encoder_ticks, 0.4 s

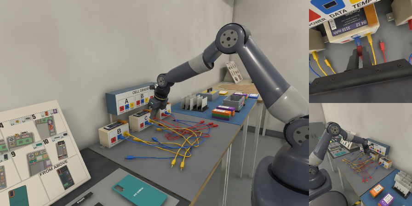R joints 3 46 68 1 42 -3, 685 -34 79, 40 -1 -91, -2 -100 0, 12. Torso joints 417. Base. Camera 141 654 410, 59 -76 -28, -80 -60 -4
2087,2569,2824,2063,2528,2016,12,417,0,0,2048

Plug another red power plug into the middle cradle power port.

2040,2597,2829,2045,2478,2059,0,417,0,0,2048
